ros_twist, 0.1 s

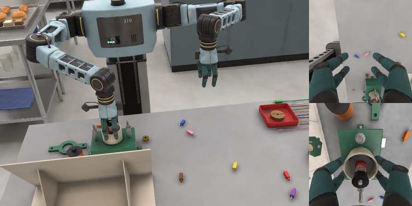R 519 -60 114, 1 0 -100, -100 -1 -1, 60, tips 19 -38 131, 19 39 131, -19 39 131, -19 -38 131. L 413 326 236, 0 0 -100, 100 0 0, 54, tips 19 35 131, 19 -35 131, -19 -35 131, -19 34 131. Base. Camera 1477 76 885, -82 3 -57, 8 99 -6

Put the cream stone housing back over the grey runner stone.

right_twist: {linear: {x: 0.000, y: 0.000, z: 0.000}, angular: {x: 0.05, y: 0.08, z: 0.00}}
right_gripper: {position: 0.046}
right_thumb: {thumb_x: 0.000, thumb_y: -0.070, thumb_z: 0.010}
right_index: {index_x: -0.010, index_y: 0.130, index_z: 0.030}
right_middle: {middle_x: -0.010, middle_y: 0.110, middle_z: 0.020}
right_ring: {ring_x: -0.010, ring_y: -0.120, ring_z: 0.030}
left_twist: {linear: {x: 0.000, y: 0.000, z: 0.000}, angular: {x: 0.00, y: 0.00, z: 0.00}}
left_gripper: {position: 0.054}
left_thumb: {thumb_x: 0.000, thumb_y: 0.000, thumb_z: 0.000}
left_index: {index_x: 0.000, index_y: 0.000, index_z: 0.000}
left_middle: {middle_x: 0.000, middle_y: 0.000, middle_z: 0.000}
left_ring: {ring_x: 0.000, ring_y: 0.000, ring_z: 0.000}
cmd_vel: {linear: {x: 0.000, y: 0.000}, angular: {z: 0.00}}
